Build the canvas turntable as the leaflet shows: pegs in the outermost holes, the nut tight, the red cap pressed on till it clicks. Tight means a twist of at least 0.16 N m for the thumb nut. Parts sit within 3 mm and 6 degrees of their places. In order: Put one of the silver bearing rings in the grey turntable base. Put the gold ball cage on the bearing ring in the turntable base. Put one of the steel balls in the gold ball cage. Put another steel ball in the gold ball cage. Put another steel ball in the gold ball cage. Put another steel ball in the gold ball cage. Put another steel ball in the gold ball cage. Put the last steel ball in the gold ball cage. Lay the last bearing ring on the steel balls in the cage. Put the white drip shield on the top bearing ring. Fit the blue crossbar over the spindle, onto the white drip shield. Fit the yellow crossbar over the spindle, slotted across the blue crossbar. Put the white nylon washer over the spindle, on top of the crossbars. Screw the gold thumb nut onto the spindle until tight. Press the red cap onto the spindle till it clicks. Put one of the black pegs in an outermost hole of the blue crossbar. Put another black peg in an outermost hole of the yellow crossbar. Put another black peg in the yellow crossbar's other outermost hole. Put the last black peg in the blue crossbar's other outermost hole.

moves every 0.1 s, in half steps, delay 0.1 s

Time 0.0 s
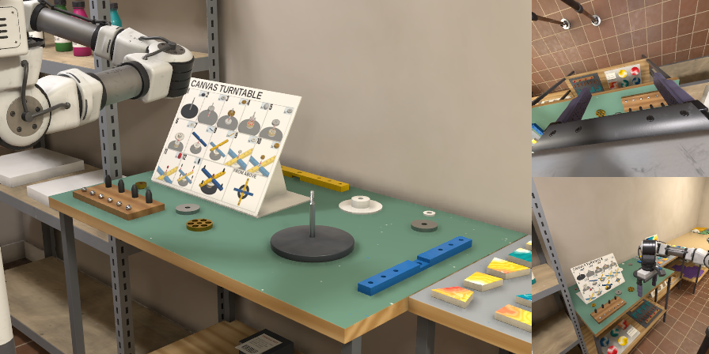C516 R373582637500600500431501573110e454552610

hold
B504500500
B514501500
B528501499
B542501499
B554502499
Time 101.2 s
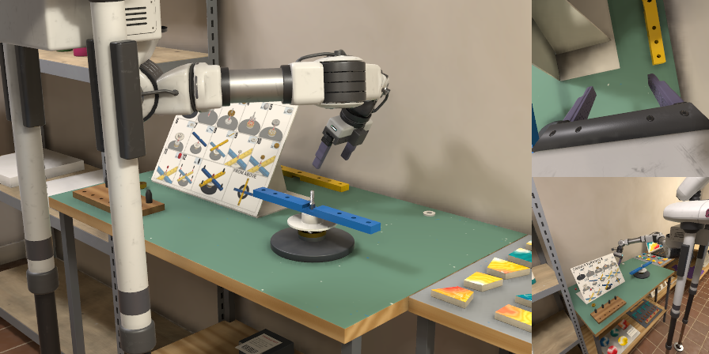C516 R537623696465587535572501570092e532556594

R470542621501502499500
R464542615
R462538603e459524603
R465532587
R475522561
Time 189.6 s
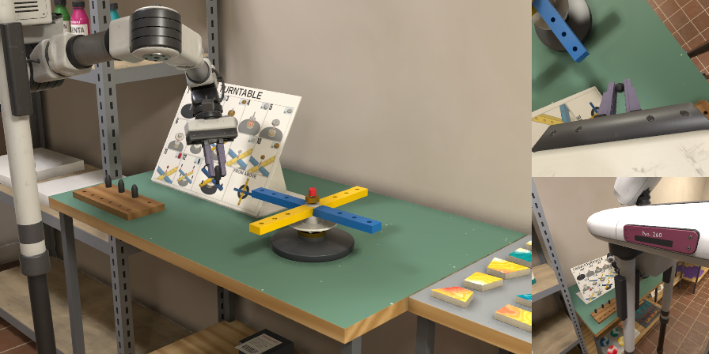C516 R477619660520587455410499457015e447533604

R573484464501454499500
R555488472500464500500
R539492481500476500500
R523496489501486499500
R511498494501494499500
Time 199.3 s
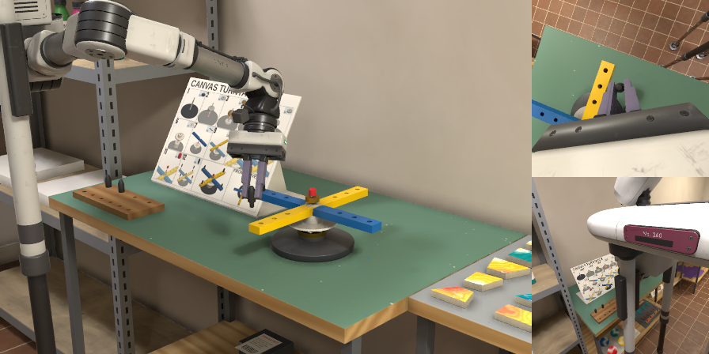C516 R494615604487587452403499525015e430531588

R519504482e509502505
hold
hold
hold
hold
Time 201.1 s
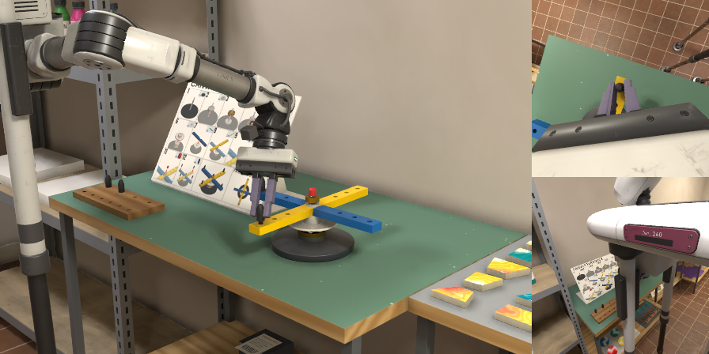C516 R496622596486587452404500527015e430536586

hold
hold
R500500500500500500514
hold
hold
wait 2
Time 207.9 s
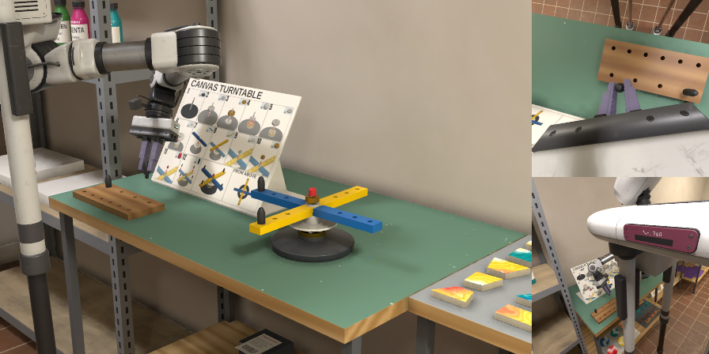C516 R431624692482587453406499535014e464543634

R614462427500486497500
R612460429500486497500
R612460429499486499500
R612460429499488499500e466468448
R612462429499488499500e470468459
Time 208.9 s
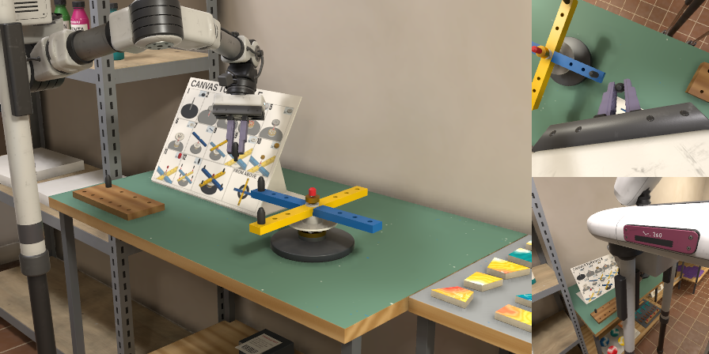C516 R488605657493587451401500514014e450529610

R633484463499478499500e518508525
R636494480500474497500e529516540
R638500493500472497500e535522551
R639508504500472497500e542530564
R638516511500472497500e545542573
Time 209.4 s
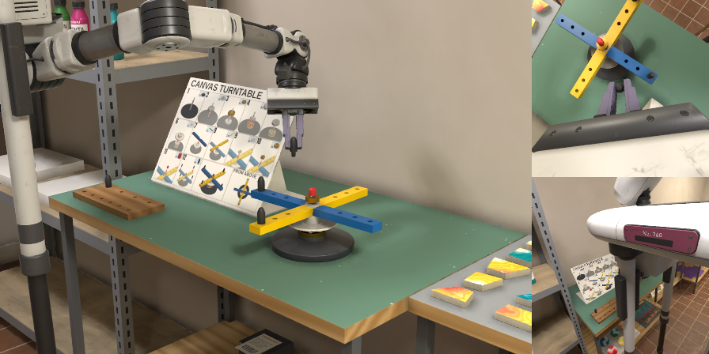C516 R521602650502587450400499495014e457533621

R627526515500472497500e541544574
R608532514500476497500
R574544513498482496500
R543554509500490497500
R517550508
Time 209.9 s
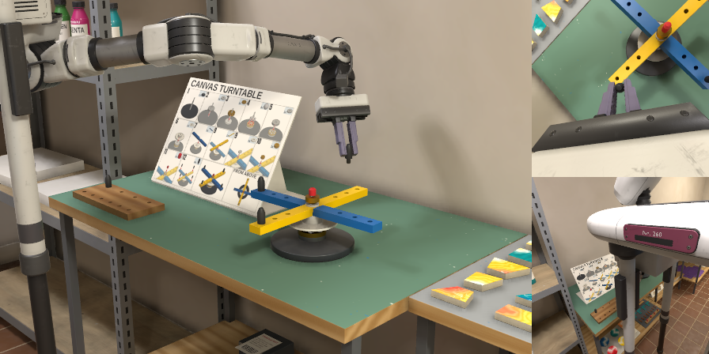C516 R546610652511587451403500477014e464544635

R506534505
R500516503
hold
hold
hold
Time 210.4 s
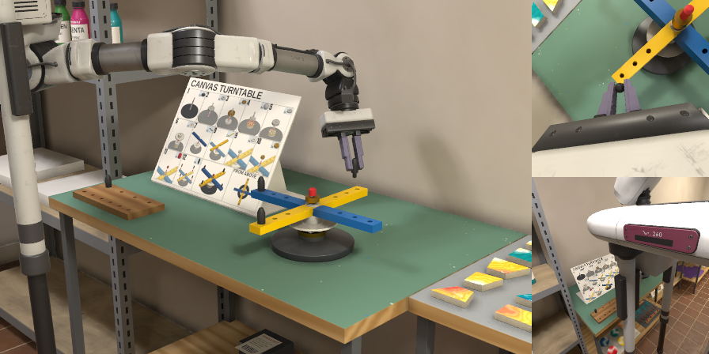C516 R548615653512587452403500476014e464547636

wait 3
R502506486
R504512471497498500500
R504516466
R501514474500500500500
R502516486
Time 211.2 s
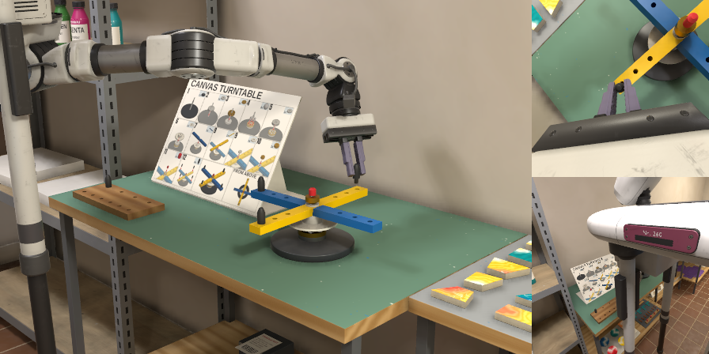C516 R548618648512586451403500475014e464548633

R501520493
R500524500e500508503
R500522500e502506504
hold
R500504500
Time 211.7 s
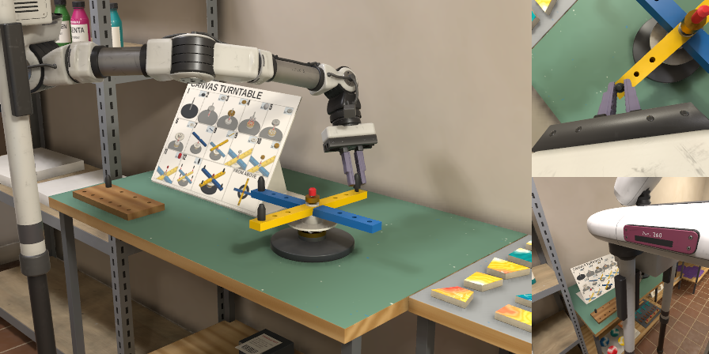C516 R548623647512587451403500475014e464550634

hold
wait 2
R500500500500500500515
R500500500500500500514
hold
hold
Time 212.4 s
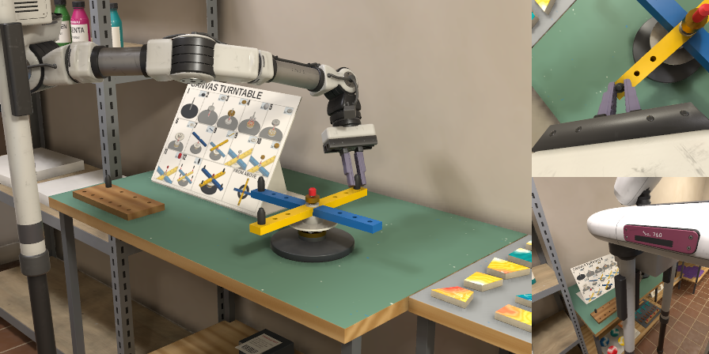C516 R548623647512587451403500475017e464550634

hold
hold
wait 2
R500472500
R499438501
R495400503
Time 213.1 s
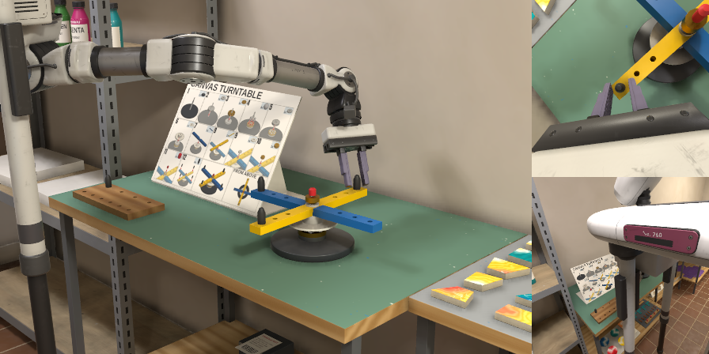C516 R548620647512586451403500475028e464548633

R485380508500498500500e485428487
R468374517500494500500e479418478
R449382530500492500500e470418470
R422410542499490501500e464426462
R401438553499486501500e461434460
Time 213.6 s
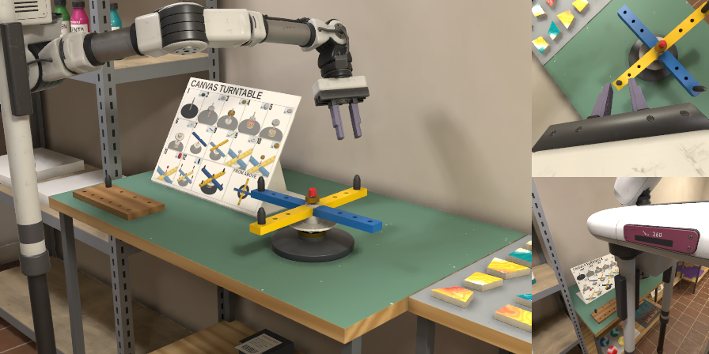C516 R541591651515586452404501471028e458529627

R384476563500484503500e464452459
R380504564500484503503e471470466
R379530566500484503500e480484474
R382540566501484501500e488492484
R383546564501484501500e495498493
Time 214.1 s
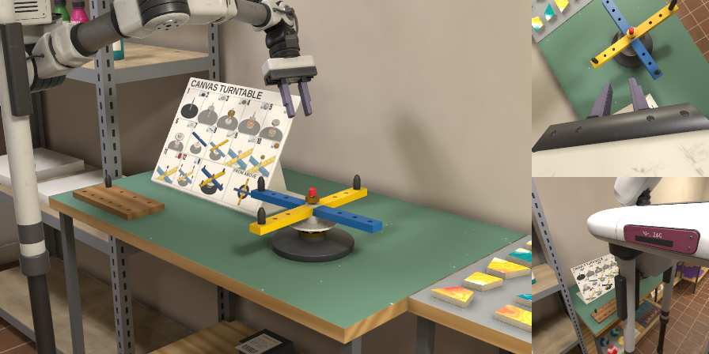C516 R512589666522586454409500458031e451521619

R382548563501482501500e501502501
R382548563500482503500e509506511
R380548562500482503500e514508521
R381548560500482503500e520510532
R380548559500482503500e525514538
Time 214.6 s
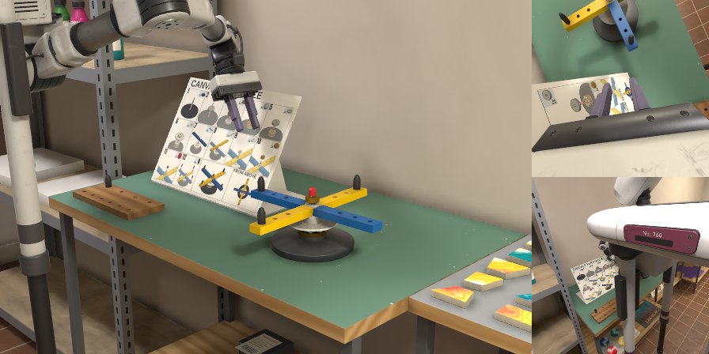C516 R483599681529586458417500444031e453522622

R380546559501480501500e530520551
R378546557501480501500e533524565
R378546555500480503500e535526580
R377546553500480503500e536528594
R378544552500478503500
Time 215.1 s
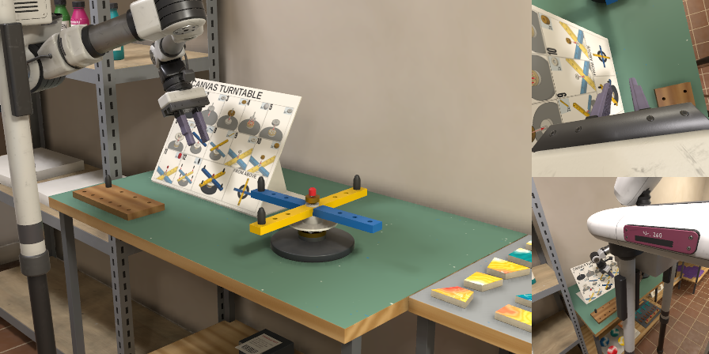C516 R453611695535586463428500431031e461527640

R378544552501478501500
R378544552500478500500
R378544552499478501500e505552655
R379544550500478503500e479526670
R381542549500478503500e458518672
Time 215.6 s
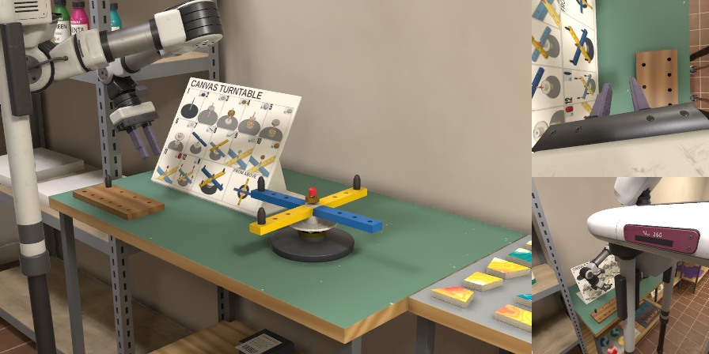C516 R423622708541586471443500418031e463538677

R390538544500480500500e454528655
R406534539500482500500e450546627
R432524528501488501500e462536584
R457516518500492503500
R481506510
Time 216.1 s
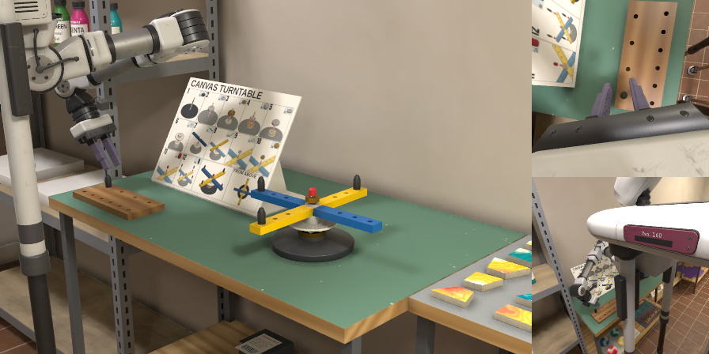C516 R400630717545586477456500410031e452545706

hold
hold
hold
hold
R500516503501500499500
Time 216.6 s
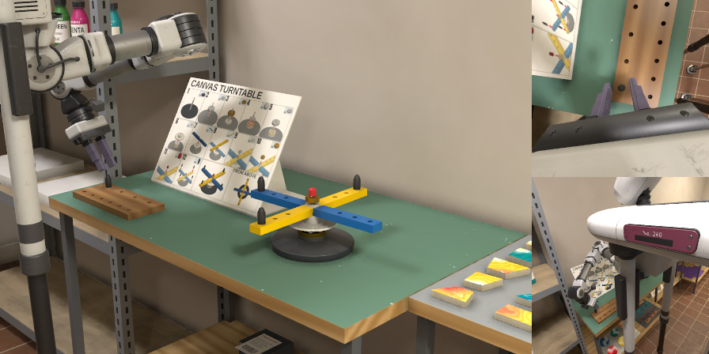C516 R398630718545587478457499410031e452546706

R502532504
R500544503
R499544501501500501500
R500536500
R500524500
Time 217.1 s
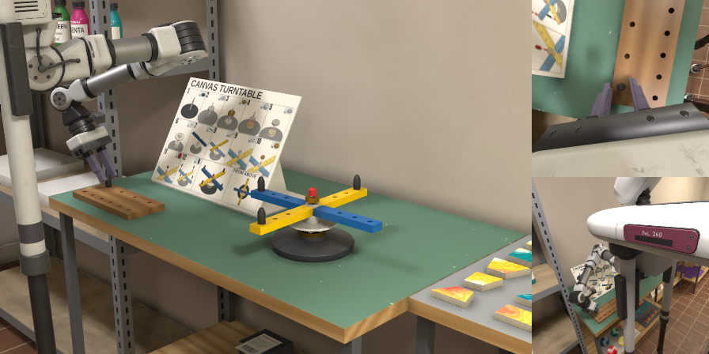C516 R398640718545587478456500410031e451552708

hold
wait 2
R500500500500500500475
hold
R500502500
hold
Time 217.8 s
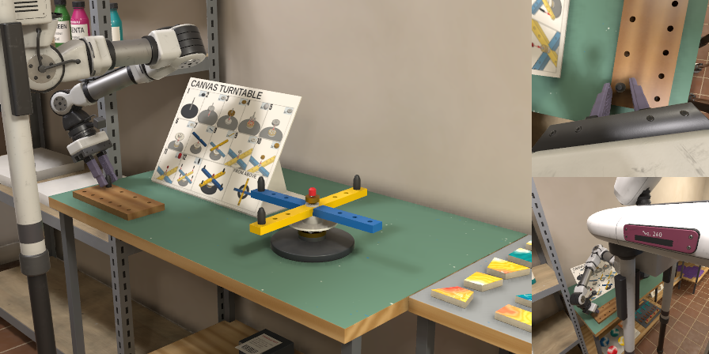C516 R398641718545587479456500410026e451553709

hold
hold
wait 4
R503474500
R507452498500502500500e509462484
R530446487500506500500e522448458
